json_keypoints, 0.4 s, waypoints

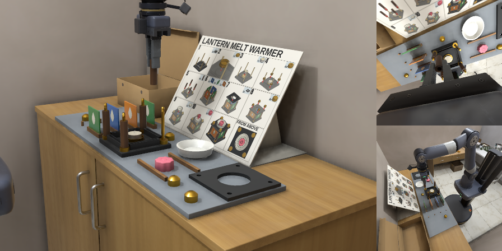R 556 -8 220, 0 0 -100, -9 -100 0, 18. Base. Camera -37 -1075 414, 53 80 -29, 84 -55 1
{"arm": {"points": [555.3, -8.4, 339.8, 557.3, 11.0, 219.8, 554.0, -26.9, 219.7]}, "base": [0.0, 0.0, 0.000]}

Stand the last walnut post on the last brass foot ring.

{"arm": {"points": [539.5, -82.3, 334.3, 540.9, -67.6, 214.3, 538.3, -97.7, 214.4]}}
